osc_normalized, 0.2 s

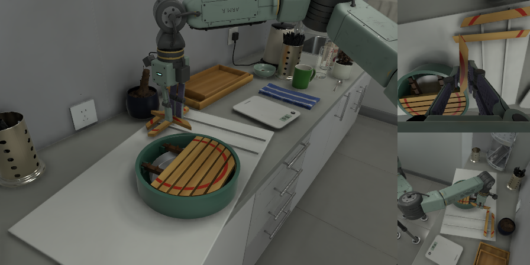R 770 -27 102, 0 0 -100, -13 -99 0, 17. Base. Camera 402 524 467, 39 -74 -54, -88 -48 2

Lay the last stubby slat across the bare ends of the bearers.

[-0.032, 0.148, 0.007, 0.002, 0.001, 0.542, 0.85, 0.000, 0.000, 0.000]
